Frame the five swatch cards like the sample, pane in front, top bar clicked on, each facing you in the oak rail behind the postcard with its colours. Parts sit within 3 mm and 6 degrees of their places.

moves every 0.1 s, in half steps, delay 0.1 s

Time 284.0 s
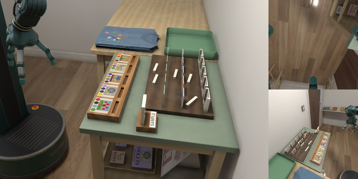C534 R410616451500600500589500455148t500416653i573542653m427542653e392539497

hold
Rt500506500i495497500m505497500
R500502500t500512500i490494500m510494500
Rt500511500i490494500m510494500
Rt500509500i491495500m509495500
Rt500506500i491495500m509495500
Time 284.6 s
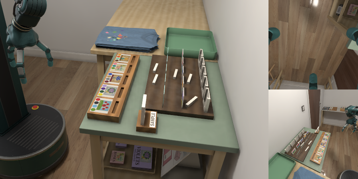C534 R410616451500600500589500455125t500429653i561535653m439535653e392540497

Rt500505500i491495500m509495500
Rt500505500i491495500m509495500
Rt500507500i491495500m509495500
R506500499500496497500t500508500i491495500m509495500
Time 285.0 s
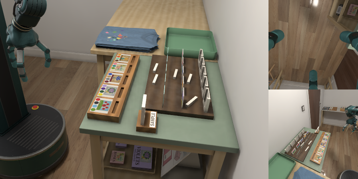C534 R410616451500600500589500455104t500436653i551529653m449529653e392540497

R514498496499492494500t500508500i490494500m510494500
R522496492499486492500t500508500i490494500m510494500e501514506
R527496489499480486500t500508500i490494500m510494500e502526504
R534494487498474483500t500508500i489494500m511494500e498524509
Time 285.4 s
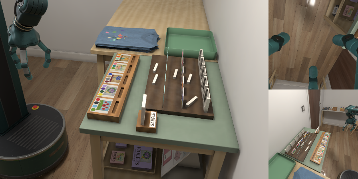C534 R415616450507600500593494464079t500447653i539522653m461522653e392542498

R541490485495468481500t500509500i491495500m509495500
R546488489495462481500t500512500i495497500m505497500
R547484490494456479500t500512500i497498500m503498500
R547478490491452480500t500502499i497498499m503498499
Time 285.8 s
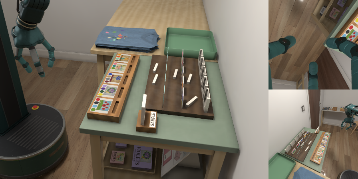C534 R424613447521598500597479491058t500460653i531518653m469518653e393548500

R542474493490448481500t500505498i491495497m509495497
R538470498487442481500t500502500i499499500m501499500
R533468504484440484500t500508499i494496498m506496498
R526466509482438490500t500512497i489494496m511494496
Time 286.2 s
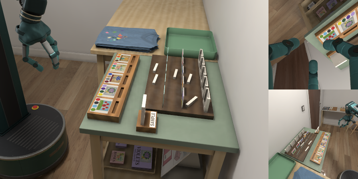C534 R433607447533594503589468533047t500464652i526515652m474515652e392557504

R518462510480440493500t500501501i504502501m496502501
R511462512477440496500
R503462515476442501500t500495502
R496462517475444502500
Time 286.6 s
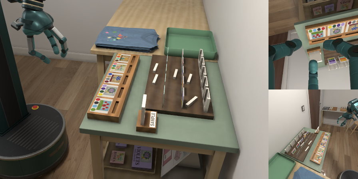C534 R436599449534594503565475572050t500466653i528516652m472516652e391566509

R490464515474448507500
R486466514472454508500
R483468514474458509500
R481470513475464511500
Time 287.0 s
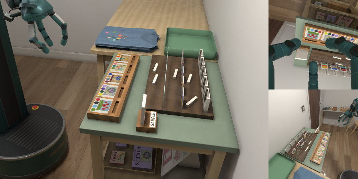C534 R433591452529596495537494593052t500466653i529517653m471517653e389573514

R483472512478470510500
R483476512480476509500
R485480508484480507500
R488486505489486507500
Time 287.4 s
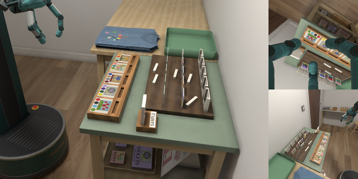C534 R429586454524596485518511598052t500466653i529517653m471517653e388578517

R492490504493492505500
R496496502496496502500
hold
hold
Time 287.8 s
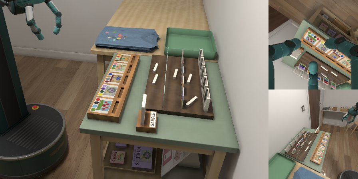C534 R428585454523596483514515598052t500466653i529517653m471517653e388579518

R500502500
R500506500e500506500
R500518500e500516500
R500530500e501530498
R500542500e500540500
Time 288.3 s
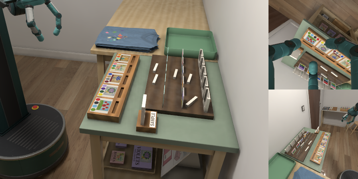C534 R428587454523596483514514598052t500466653i529517653m471517653e388582518

R500550500e499546502
R500552500e497548503
R500548500e499546502
R500542500e500542500
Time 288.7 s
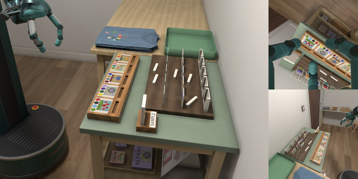C534 R428598454523596483514514598052t500466653i529517653m471517653e387592519

R500540500e500540500
R500538500e501538498
R500540500e501540498
R500542500e501542498
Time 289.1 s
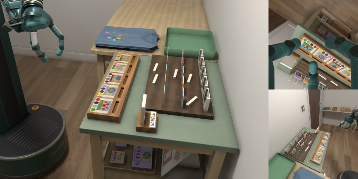C534 R428607454523596483514514598052t500466653i529517653m471517653e387601519

R500544500e500544500
R500542500e500542500
R500540500e501540498
R500540500e501540498
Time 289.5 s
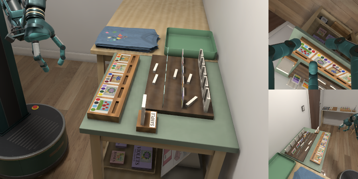C534 R428616454523596483514514598052t500466653i529517653m471517653e387610519

R500544500e500542500
R500540500e500540500
R500534500e503538497
R500522500e505528494
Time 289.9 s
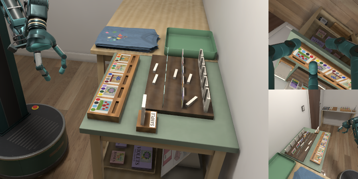C534 R428625454523596483514514598052t500466653i529517653m471517653e387619518

hold
hold
hold
hold
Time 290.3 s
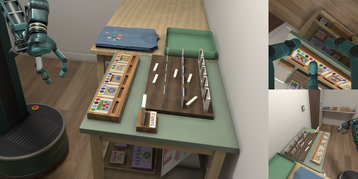C534 R428626454523596483514514598052t500466653i529517653m471517653e388620518

hold
Rt500497500i495497501m498501500
Ri496498501
Ri496498501m498501500
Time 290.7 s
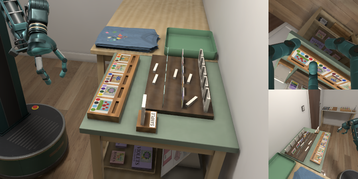C534 R428626454523596483514514598052t500464653i527515653m469518653e388620518

Ri495497500
Ri495497500
Ri494497500
Ri494496499
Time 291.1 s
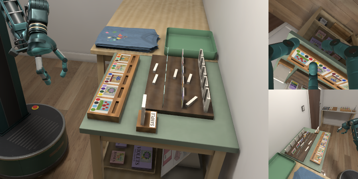C534 R428626454523596483514514598049t500463653i521512654m468518653e388620518

Ri494497499
hold
hold
B503500496
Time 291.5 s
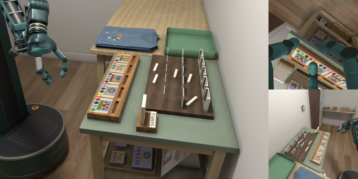C534 R428626454523596483514514598045t500463653i516509653m468518653e388620518

B512500485
B525499469
R503504497 B537498453
R504506493 B547498441
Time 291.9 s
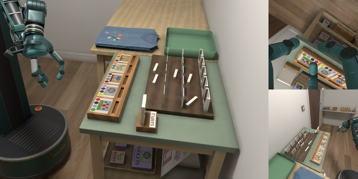C534 R425626443522596480522515596045t500463653i516509653m468518653e391620509

B553497434
B556496429
R497500500 B556496428
B553497435
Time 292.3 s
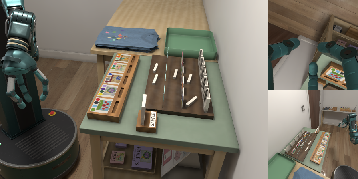C534 R415626413517596477541514590045t500463653i516509653m468518653e395620485

B546497444
B536498454
B525499469
R499496504 B512499487
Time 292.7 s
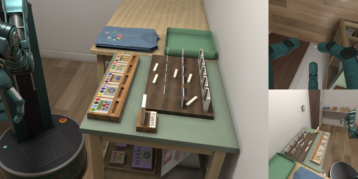C534 R405627394514596475553514583045t500463653i516509653m468518653e395620469

R501496506 B504499501
B502500513
R500498503 B506500524
R504502498 B510500535
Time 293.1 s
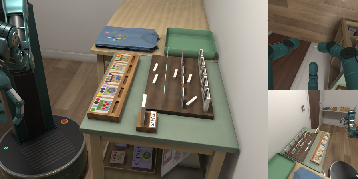C534 R411626395515596475551514585045t500463653i516509653m468518653e399620468

B514500545
R506502499 B516500554
B518501563
B520501570
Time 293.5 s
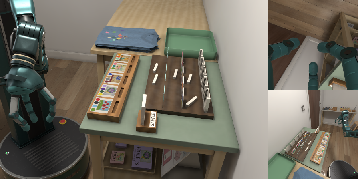C534 R438627398518596478538514592045t500463653i516509653m468518653e415620469

R502500501 B522501576
B523501580
B524502584
B525502586
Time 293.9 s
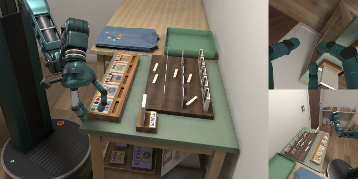C534 R476627410522596482516514598045t500463653i516509653m468518653e438620475

B524502584
B524502583
B523502580
B522502574
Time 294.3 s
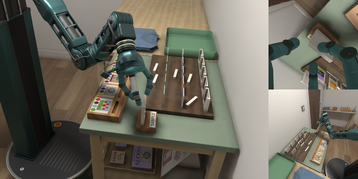C534 R513627433526596488493514599045t500463653i516509653m468518653e460620487

B519501567
B517501559
B515501552
B513501542
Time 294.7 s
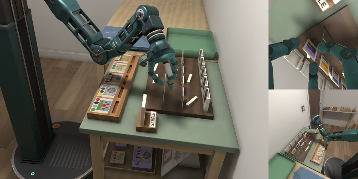C534 R536627455528596493475514596045t500463653i516509653m468518653e474620499

R498500499 B509501531
B506501519
R497498497 B503500508
R495498496
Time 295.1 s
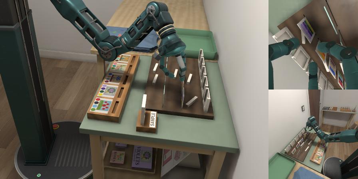C534 R543627465528596495469514594045t500463653i516509653m468518653e479620504

hold
hold
hold
hold
R510518491
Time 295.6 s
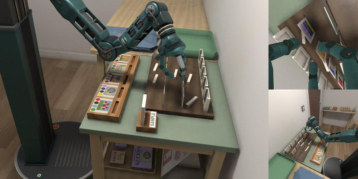C534 R543627464528596495469514594045t500463653i516509653m468518653e479620503

R521538478500498500500
R529548472
R530546473
R520532483
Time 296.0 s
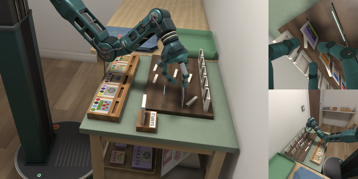C534 R547634459528596495468514594045t500463653i516509653m468518653e478621502

R509514492
hold
hold
R500500500500498500500
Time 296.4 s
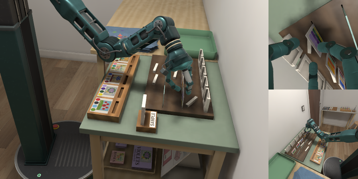C534 R549637458528596495468514594045t500463653i516509653m468518653e478621502

hold
hold
R500516500
R500532500
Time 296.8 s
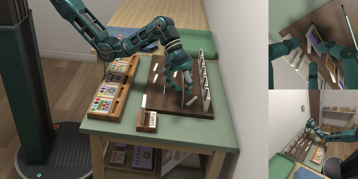C534 R549638458528596495467514593045t500463653i516509653m468518653e477621502

R500540500
R500534500
R499520502
hold
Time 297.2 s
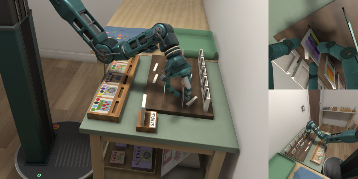C534 R549645458528596495467514593045t500463653i516509653m468518653e475624503

hold
hold
Rt500509500i491495495m506497500
hold
Rt500508500i492495496m506497500
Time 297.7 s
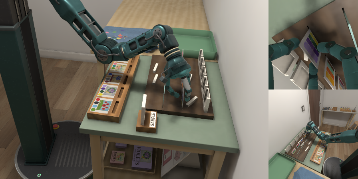C534 R549645458528596495467514593037t500468653i512507650m471517653e475624503

Ri493496497m504498500
Ri494496498
Ri494496497
Ri494497497
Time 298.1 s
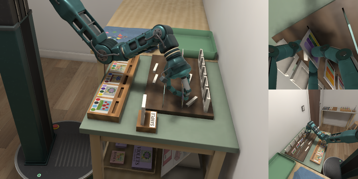C534 R549645458528596495467514593023t500473653i503502647m476514653e475624503

Ri494496497
Ri493496496
Rt500500499i493496495m501499499
Rt500501499i492495494
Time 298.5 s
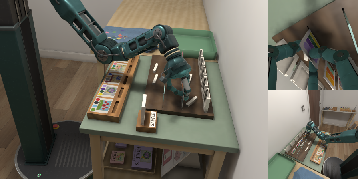C534 R549645458528596495467514593021t500472653i500500646m476514653e475624503

Rm503498499
R500496500t500503499i492495494
R500478500
R503458500
R514442496501502498500
